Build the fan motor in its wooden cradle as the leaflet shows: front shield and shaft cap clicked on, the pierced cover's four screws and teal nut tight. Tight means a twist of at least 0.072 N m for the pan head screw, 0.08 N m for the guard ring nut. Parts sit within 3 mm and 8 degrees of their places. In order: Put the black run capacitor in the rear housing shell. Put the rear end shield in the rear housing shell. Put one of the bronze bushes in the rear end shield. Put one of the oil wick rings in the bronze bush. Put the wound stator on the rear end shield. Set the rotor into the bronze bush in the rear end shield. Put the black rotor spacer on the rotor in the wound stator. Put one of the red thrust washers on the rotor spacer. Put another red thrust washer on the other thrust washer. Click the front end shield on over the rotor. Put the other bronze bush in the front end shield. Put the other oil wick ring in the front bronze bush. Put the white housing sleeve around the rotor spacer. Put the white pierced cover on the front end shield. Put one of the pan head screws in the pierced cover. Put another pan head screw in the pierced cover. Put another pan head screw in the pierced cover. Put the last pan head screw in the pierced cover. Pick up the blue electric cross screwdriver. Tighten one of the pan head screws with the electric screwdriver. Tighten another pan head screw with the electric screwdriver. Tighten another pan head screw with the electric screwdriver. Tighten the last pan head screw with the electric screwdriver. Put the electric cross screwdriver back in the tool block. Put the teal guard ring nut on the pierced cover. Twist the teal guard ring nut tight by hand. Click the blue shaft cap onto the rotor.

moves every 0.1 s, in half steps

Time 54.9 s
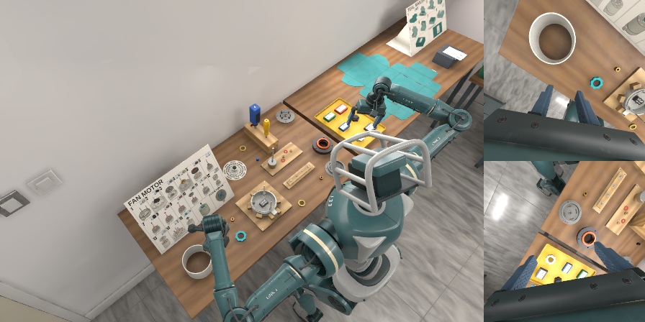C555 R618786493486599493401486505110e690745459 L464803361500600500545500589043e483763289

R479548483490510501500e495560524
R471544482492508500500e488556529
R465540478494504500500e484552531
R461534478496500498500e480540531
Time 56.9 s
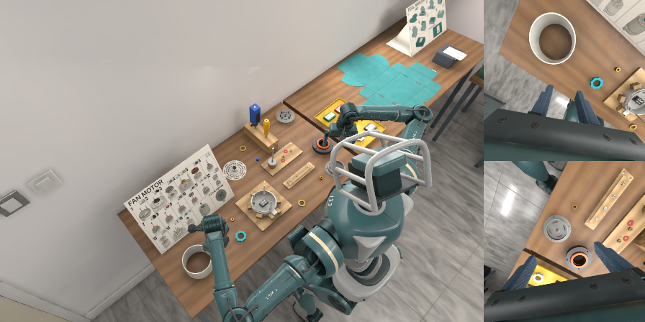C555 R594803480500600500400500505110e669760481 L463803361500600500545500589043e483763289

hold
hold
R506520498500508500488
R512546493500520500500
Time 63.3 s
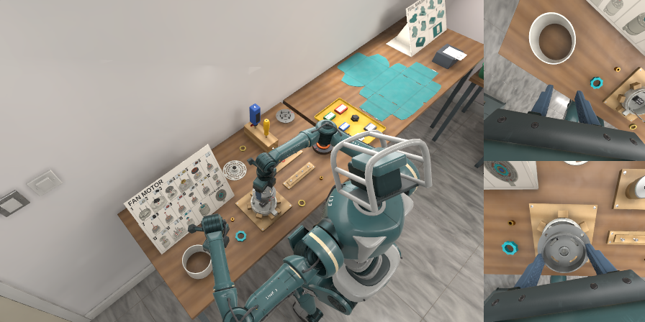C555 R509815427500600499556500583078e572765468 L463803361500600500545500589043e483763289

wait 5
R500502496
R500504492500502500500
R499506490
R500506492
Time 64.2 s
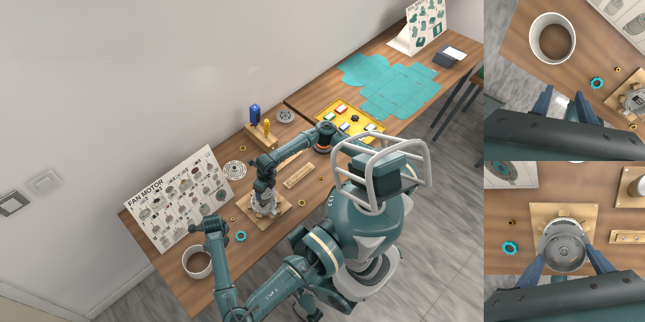C555 R508816426500600499557500582078e572765467 L463803361500600500545500589043e483763289

R500504496500500498500
R500504498
R500506500
R500508500
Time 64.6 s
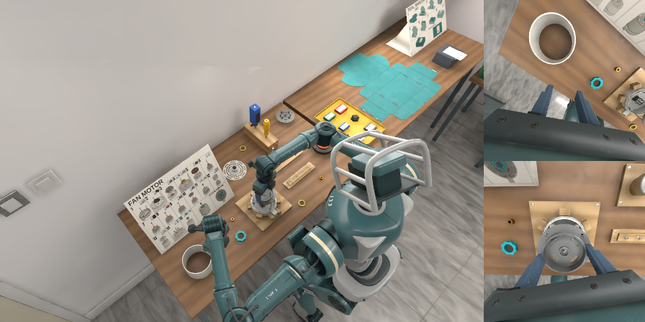C555 R508817425501600499557500582078e571766467 L463803361500600500545500589043e483763289

R500510500
R500510500
hold
hold
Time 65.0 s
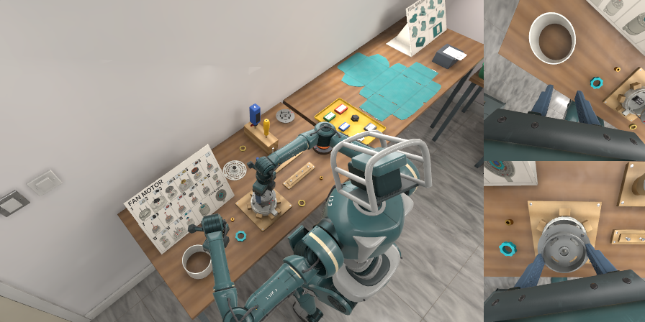C555 R508819425501600499557500582078e571767467 L463803361500600500545500589043e483763289

R500500500
hold
R500502500
R500516500
R500534500
R500546500
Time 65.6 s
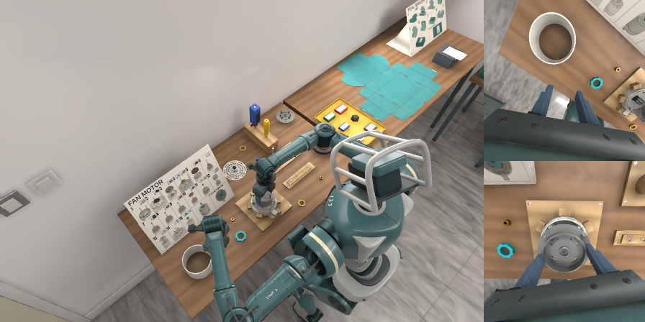C555 R508821425501600499557500582078e571769467 L463803361500600500545500589043e483763289

R500546502
R500544500
R500538502
R500526500
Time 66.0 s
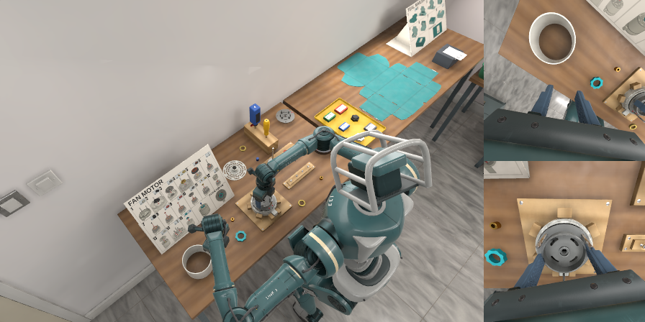C555 R508832425501600499557500582078e571773466 L463803361500600500545500589043e483763289

R500514500
R500506500
hold
hold
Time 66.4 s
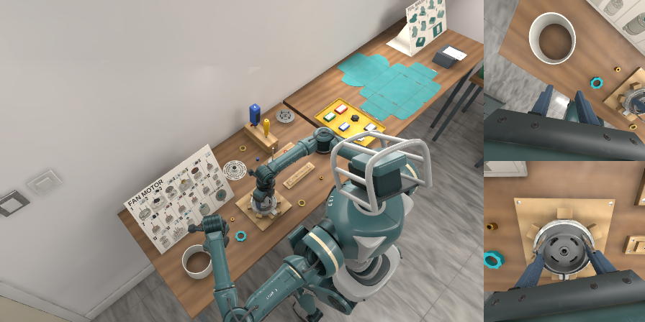C555 R508834425501600499557500582078e572774466 L464803361500600500545500589043e483763289

R500502500502500500510
R500502500502500500507
hold
hold
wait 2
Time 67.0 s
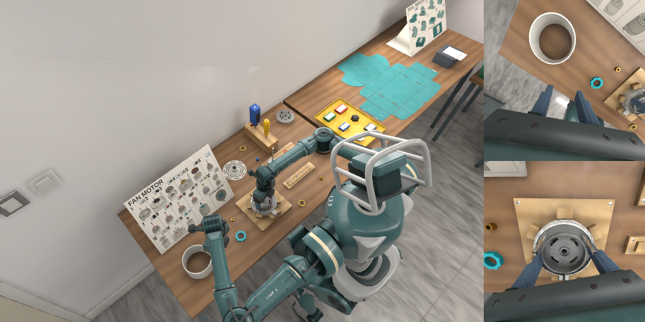C555 R508834425501600500557499582085e571774466 L463803361500600500545500589043e483763289

R500478500
R500452500500500500460
R502418500500500500460
R510402503498500500460
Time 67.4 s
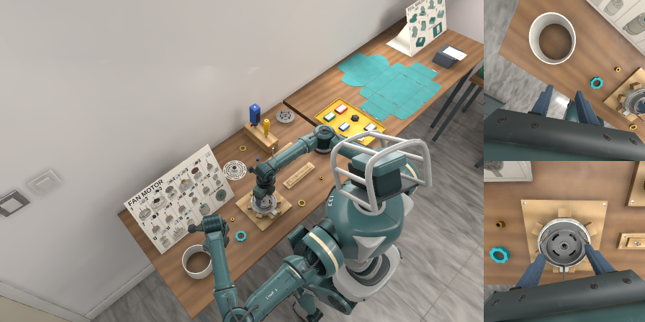C555 R508827425501600500557500582075e571769467 L463803361500600500545500589043e483763289

R547422523500496500463
R591460547500492500500
R614492560500488500500
R620508561498488498500
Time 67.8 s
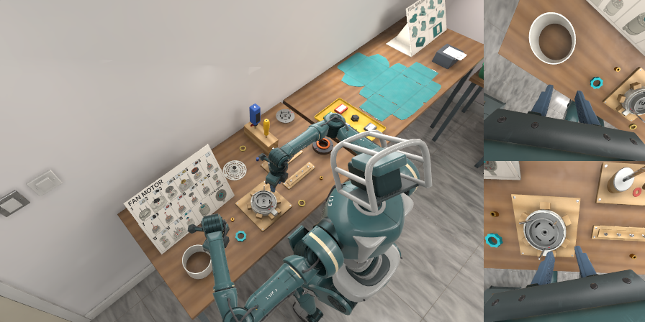C555 R524814433500600500553500585035e584764479 L464803361500600500545500589043e483763289

R620518559500486498500
R620522559500486498500
R620526559500486498500
R618530559500486498500
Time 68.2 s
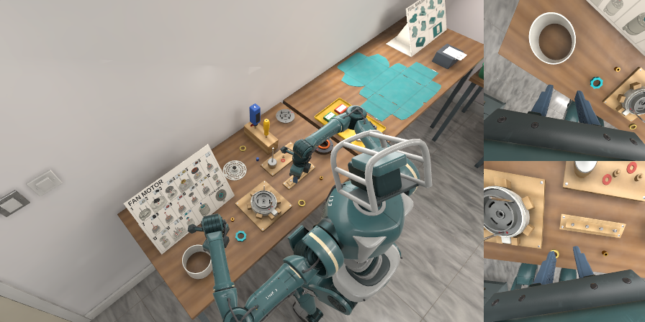C555 R549818446500600500544500590034e610767490 L463803361500600500545500589043e483763289

R615536558500486498500
R615540558500486498500
R607546554500488500500
R591552545500492500500
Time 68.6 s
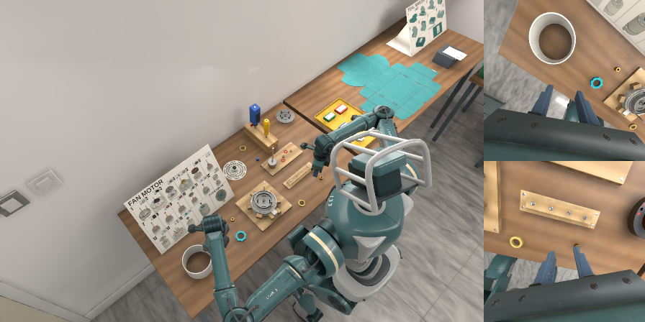C555 R572826458500600500535500594034e641770491 L464803361500600500545500589043e483763289

R558552527500494498500
R525544513
R504528504
hold
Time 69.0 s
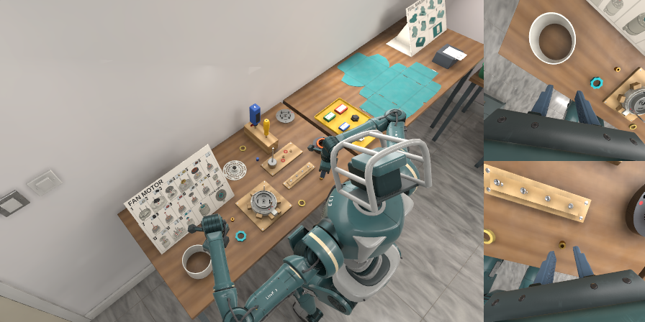C555 R580834462500600500533500595034e650773488 L463803361500600500545500589043e483763289

R500500500
hold
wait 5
R498518496
R496534494
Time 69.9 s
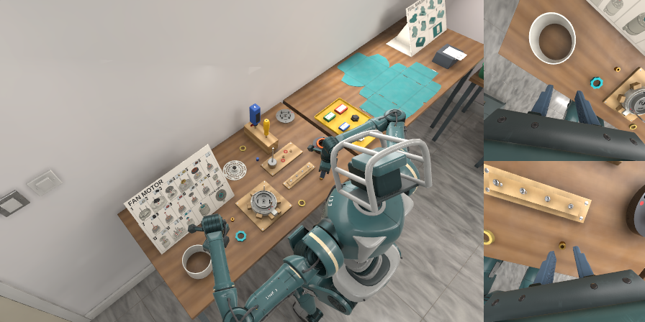C555 R580836462500600500533500595034e650773489 L464803361500600500545500589043e483763289

R496540494
R498534498e494506500
R500524500
R500512500
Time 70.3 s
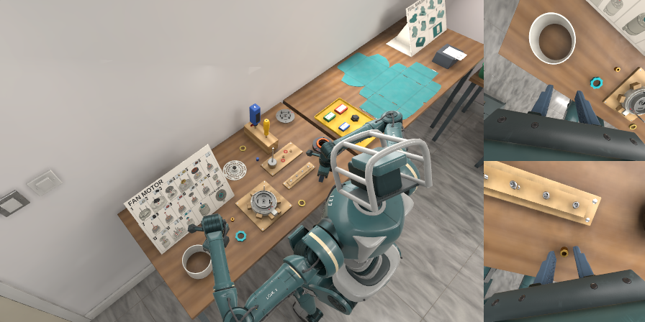C555 R579843461501600500533500595034e648775489 L463803361500600500545500589043e483763289

hold
hold
R500500500500500500466
hold
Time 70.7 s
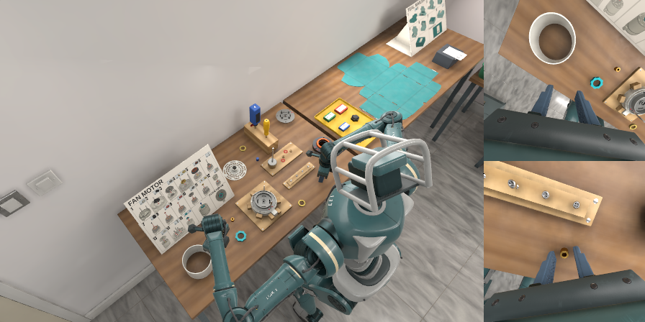C555 R579844461500600500533500595030e648776489 L464803361500600500545500589043e483763289

hold
hold
hold
hold
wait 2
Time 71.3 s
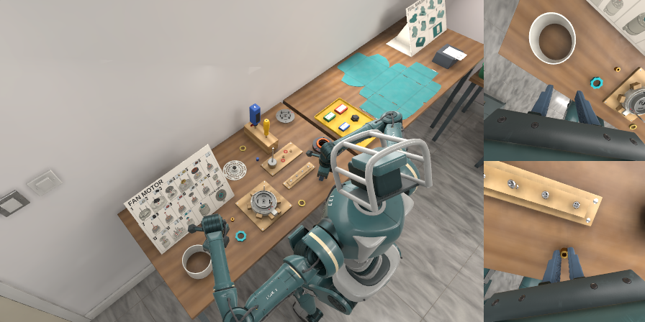C555 R579844461501600500533500595014e648776489 L463803361500600500545500589043e483763289

R500482500
R496460498
R483438491
R465428482
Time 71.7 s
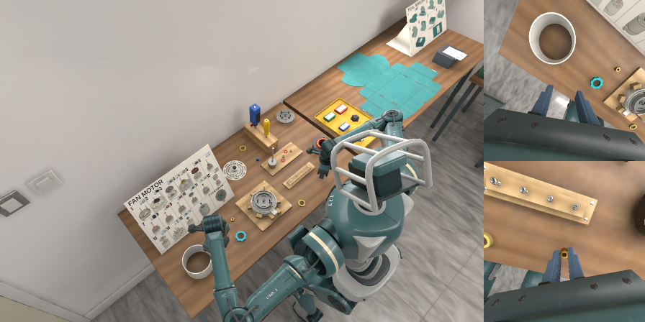C555 R578836460500600500533500594014e647773489 L464803361500600500545500589043e483763289

R436432468
R411444457
R397454450
R397462448e369486493
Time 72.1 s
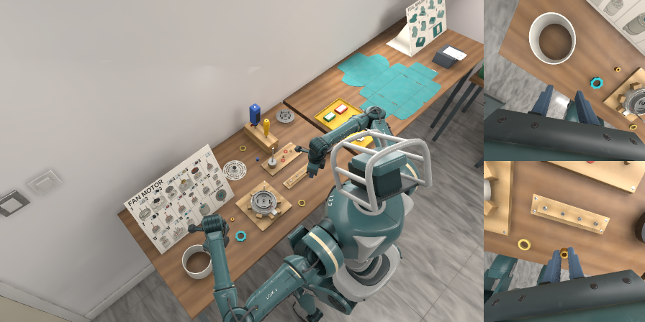C555 R561824452501600500533500594014e625771492 L463803361500600500545500589043e483763289

R395466446e373480483
R395468446
R395472448
R393476448
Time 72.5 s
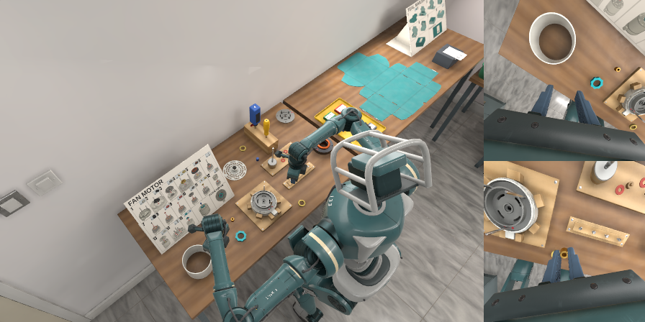C555 R539817440501600500533500594014e599767486 L463803361500600500545500589043e483763289

R393480446
R391484446
R393498448
R399518452
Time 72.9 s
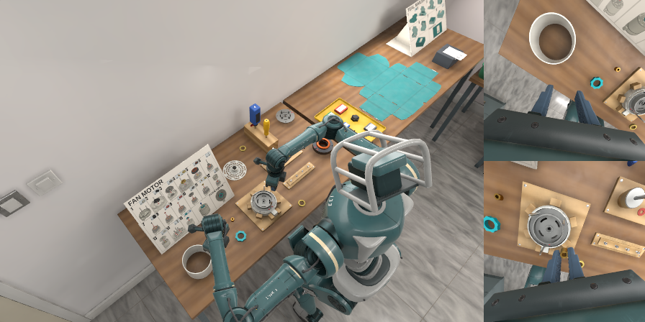C555 R519814430501600500533500594014e577765473 L463803361500600500545500589043e483763289

R436554470
R475580491
R496578504
R500554504
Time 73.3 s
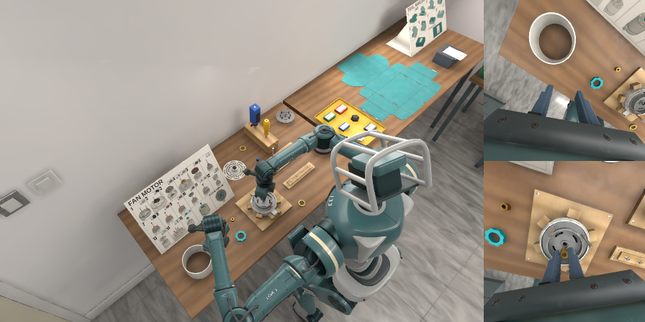C555 R508827425501600500533500595014e571771466 L464803361500600500545500589043e483763289

R500528502
hold
hold
hold
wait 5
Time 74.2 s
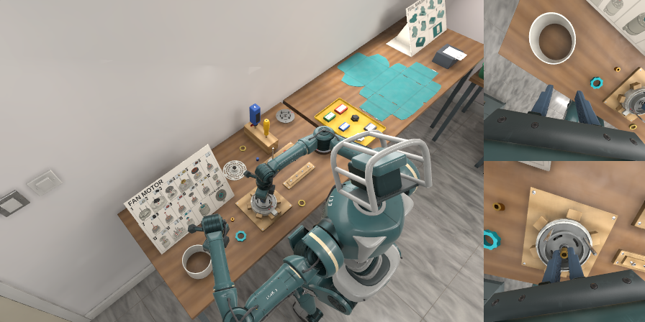C555 R508830425501600500533500595014e571773466 L463803361500600500545500589043e483763289

R500504500
R500510500
R500512500
R500510500
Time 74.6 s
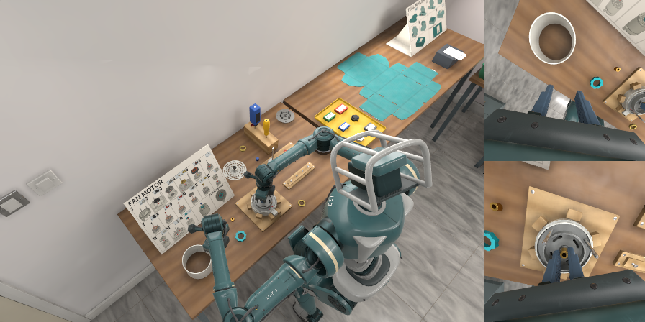C555 R508832425501600500533500595014e572773466 L463803361500600500545500589043e483763289

R500506500
hold
hold
R500504500
R500508500
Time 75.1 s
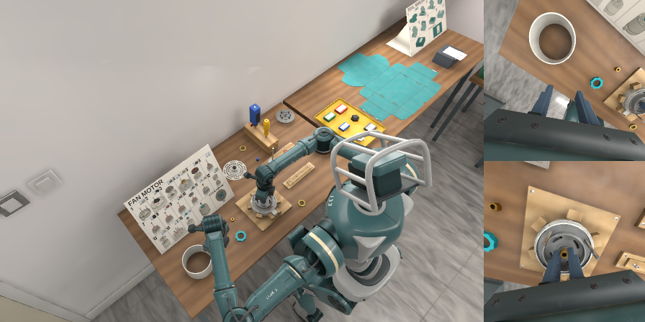C555 R508833425500600500533500595014e572774466 L463803361500600500545500589043e483763289

hold
hold
R500502500500500500510
R500502500500500500507
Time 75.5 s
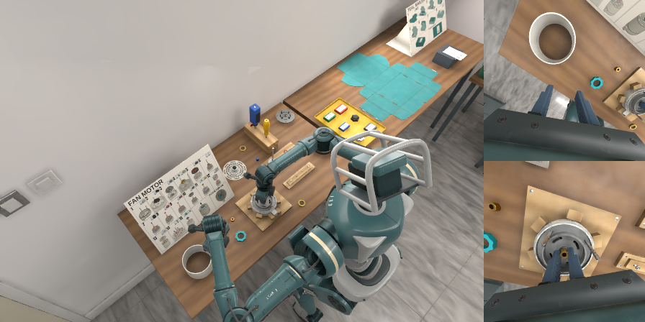C555 R508833425500600500533500595019e572774466 L464803361500600500545500589043e483763289

hold
hold
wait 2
R500480500
R500456500500500500530
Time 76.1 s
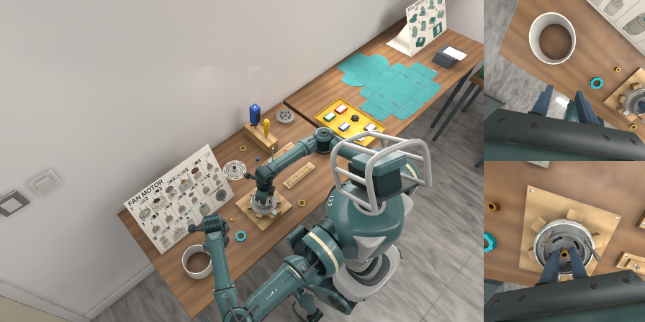C555 R508833425501600500533500595021e572774466 L463803361500600500545500589043e483763289

R500422500
R508406500500496500500
R546426501500474500500
R590464505500448500500
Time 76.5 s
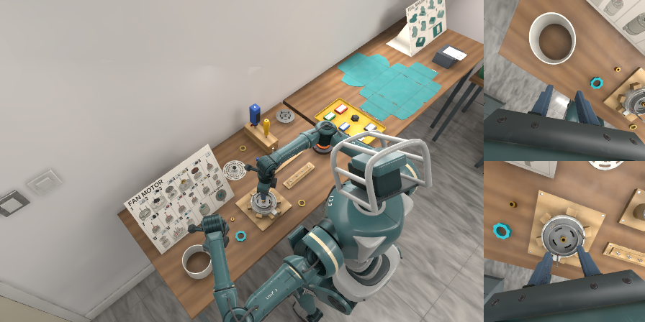C555 R512816425500600500526500597051e573765469 L463803360500600500545500589043e483763289

R615502510500430500500
R617526509500424498500
R613544508500422498500
R609554508500420498500
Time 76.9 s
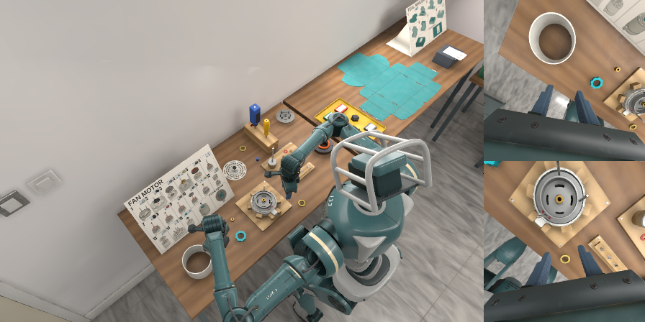C555 R535819427499600501474499596051e589768481 L463803361500600500545500589043e483763289

R599564506498428498500
R582570503498442498500
R552562503500464498500
R522548501500484498500
